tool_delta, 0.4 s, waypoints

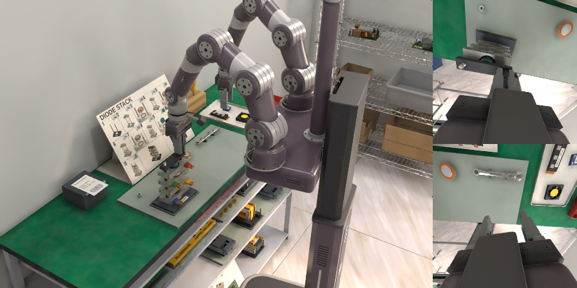R 40 1121 2017, 0 100 1, 30 -1 95, 63. L -133 1111 1654, 1 100 0, 51 0 86, 12. Base. Camera 1324, 0 55 83, 100 0 0

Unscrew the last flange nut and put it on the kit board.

R500500500 L499501500499500396488 B500500500
